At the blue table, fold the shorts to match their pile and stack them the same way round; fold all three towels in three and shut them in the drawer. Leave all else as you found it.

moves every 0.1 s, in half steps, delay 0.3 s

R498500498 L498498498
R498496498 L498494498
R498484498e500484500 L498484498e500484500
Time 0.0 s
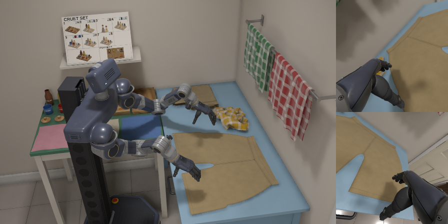C535 R506811561500600500600500490096t515488623i521606624m504606625r487607622l472604602e444806609 L535805662500600500401500510096t515512623i521394624m504394625r487393622l472396602e466804706

R498468500e498468500 L498468498e498470500
R496456499e500458500 L496456499e500458500
R496450497e506454499 L496448499e506454501
R498450498e508454499 L498448498e506454499
R498454498e504456501 L498452498e504456499
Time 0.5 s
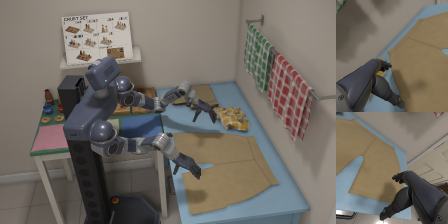C535 R506806561500600500600500490096t515488623i521606624m504606625r487607622l472604602e444802609 L536800662500600500401500510096t515512623i521394624m504394625r487393622l472396602e466800706

R498458498e502458500 L498458498e500458500
R498458498e502458500 L498458500e500458500
R498460500e500460500 L496460499e500460500
R498462500e498462500 L496460497e500462500
R498460498e500460498 L498458498e502460498
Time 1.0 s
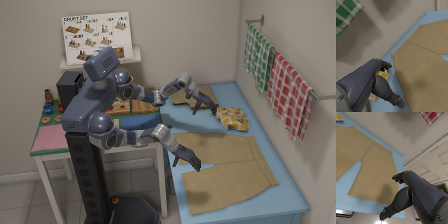C535 R506793561500600500600500490096t515488623i521606624m504606625r487607622l472604602e445789610 L536787662500600500401500510096t515512623i521394624m504394625r487393622l472396602e467788706

R498460498e500460498 L498458498e500460498
R498468498e494464499 L498468498e494464499
R496482499e492478499 L498482498e494478499
R496494499
hold
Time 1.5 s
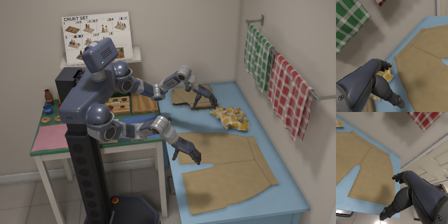C535 R506782561500600500600500490096t515488623i521606624m504606625r487607622l472604602e445778609 L536776662500600500401500510096t515512623i521394624m504394625r487393622l472396602e467777706

hold
hold
hold
L487502518500492500500
L480506539500484500500
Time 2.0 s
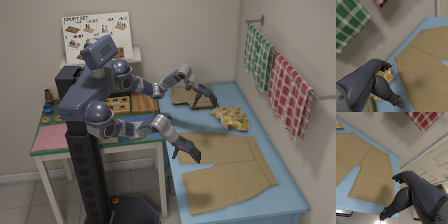C535 R506781561500600500600500490096t515488623i521606624m504606625r487607622l472604602e444776609 L536775662500600500401500510096t515512623i521394624m504394625r487393622l472396602e466774706

L473512558500476500500
L466514574500470500500
L463516579500468500500
L463516579502468500500e449522512
L464516577502468500500e452518511
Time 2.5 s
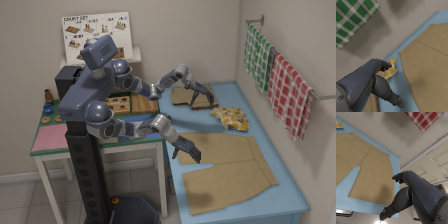C535 R506781561500600500600500490096t515488623i521606624m504606625r487607622l472604602e444776609 L531778672500600500400500496096t515512623i521394624m504394625r487393622l472396602e461777707

L464516577500468500500e452518507
L464516577500468500500
L463516579502468500500
L463516579502466500500
L464516577500466500500
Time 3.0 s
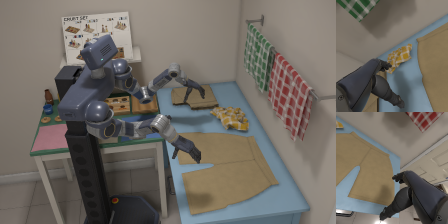C535 R506781561500600500600500490096t515488623i521606624m504606625r487607622l472604602e444776609 L521783697500600499407500463096t515512623i521394624m504394625r487393622l472396602e444785710

L464516577500468500500
L463516579502468500500e467506501
L463514579502468500500
L463516579500468500500
L466516578500468500500
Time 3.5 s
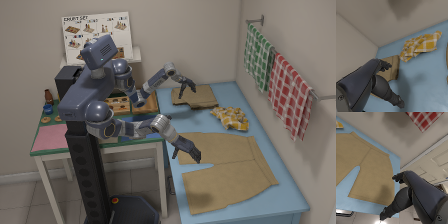C535 R506781561500600500600500490096t515488623i521606624m504606625r487607622l472604602e444776609 L512788717501600499422500438096t515512623i521394624m504394625r487393622l472396602e435789708

L466516578502468500500
L463514579502468500500
L464514575500468500500e487496508
L471512558500474500500e489494508
L480506539502484500500
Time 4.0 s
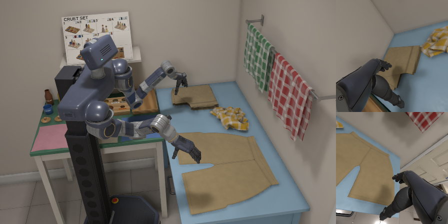C535 R506781561500600500600500490096t515488623i521606624m504606625r487607622l472604602e444776609 L503793740500600500444500417096t515512623i521394624m504394625r487393622l472396602e429790707

L489502519502492500500
hold
L498498498
hold
hold
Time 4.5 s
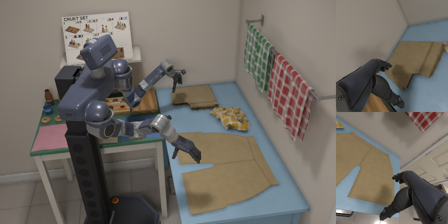C535 R506781561500600500600500490096t515488623i521606624m504606625r487607622l472604602e444776609 L498795752500600500460500409096t515512623i521394624m504394625r487393622l472396602e426790709

hold
L498496498
L497496495
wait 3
R498498498
R503496496500500498500
R509492493499500494500
R516486490497498491500e510506487
